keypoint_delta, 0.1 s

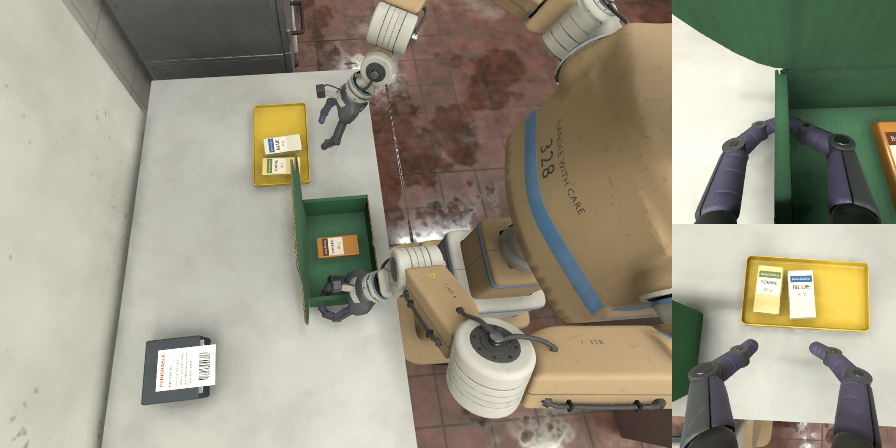R -24 762 556, -49 87 -5, -10 1 100, 60, tips 0 -39 146, 0 38 147. L -24 843 149, -67 73 -8, -10 1 99, 3, tips 0 11 144, 0 -9 146. Base. Camera 867, 1 93 38, 100 -1 0

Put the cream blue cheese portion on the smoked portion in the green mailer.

R445512524506502491498502499t500500500i500500500 L500500500500500496499500504t500489495i500517492 B500500500
